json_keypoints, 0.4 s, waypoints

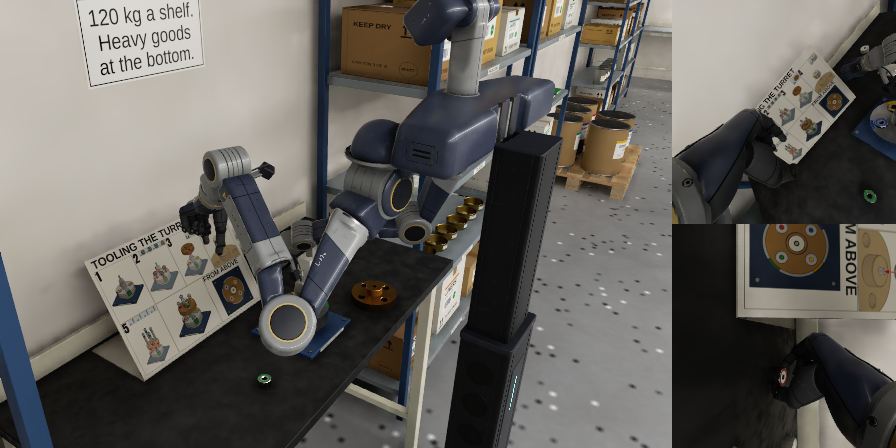R 619 -36 21, 44 -42 -80, 69 72 1, 14, tips 15 26 124, 15 65 125, 6 43 71, -10 40 63, -21 39 57. L 405 331 341, 0 0 -100, -97 26 0, 24, tips 15 -19 125, 15 -74 125, 6 -43 74, -10 -40 66, -21 -39 60. Base. Camera -391 1029 892, 51 -74 -44, -81 -58 2
{"right": {"points": [566.3, 13.7, 116.7, 607.2, -48.3, 20.9, 630.5, -24.1, 21.1], "thumb": [15.3, 25.6, 124.2], "index": [15.5, 64.8, 125.4], "middle": [6.1, 43.5, 71.1], "ring": [-9.6, 40.1, 63.2], "little": [-20.9, 39.3, 57.2]}, "left": {"points": [405.5, 331.3, 461.3, 383.9, 336.9, 341.3, 426.6, 325.4, 341.3], "thumb": [15.1, -19.4, 124.6], "index": [15.1, -73.9, 125.1], "middle": [6.1, -43.3, 74.2], "ring": [-10.0, -40.2, 65.8], "little": [-21.0, -39.2, 59.6]}, "base": [0.0, 0.0, 0.000]}

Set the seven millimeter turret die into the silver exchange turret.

{"right": {"points": [548.6, 8.5, 156.4, 595.4, -47.6, 60.6, 609.0, -32.5, 60.6], "thumb": [16.3, 41.5, 120.2], "index": [17.7, 48.9, 120.4], "middle": [6.2, 43.6, 66.0], "ring": [-9.5, 40.1, 58.1], "little": [-20.8, 40.2, 53.2]}, "left": {"points": [405.2, 331.6, 461.4, 383.7, 336.9, 341.4, 426.4, 325.4, 341.4], "thumb": [15.2, -18.8, 124.5], "index": [15.1, -73.6, 125.0], "middle": [5.7, -43.7, 73.5], "ring": [-10.1, -40.2, 65.9], "little": [-20.7, -39.2, 59.7]}, "base": [0.1, 0.0, 0.000]}
